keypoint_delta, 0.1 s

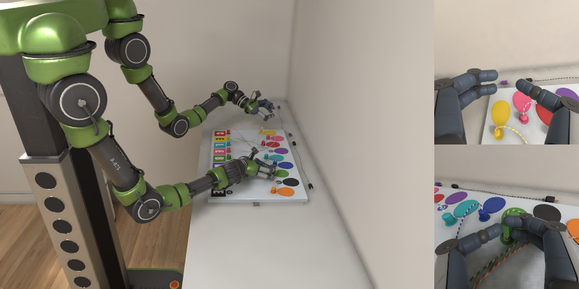R 206 727 1065, 89 34 30, 34 -4 -94, 5, tips 0 -14 128, 12 4 131, -12 12 131. L 256 621 1383, 94 34 7, -2 25 -97, 25, tips 0 22 130, 12 -20 130, -12 -21 130. Base. Camera 1629, -1 50 87, 100 3 0

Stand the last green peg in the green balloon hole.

R493504498502500496499500505t500502499i500497498m500497499 L500500500500500495500498504i500500500m500500500 B500500500
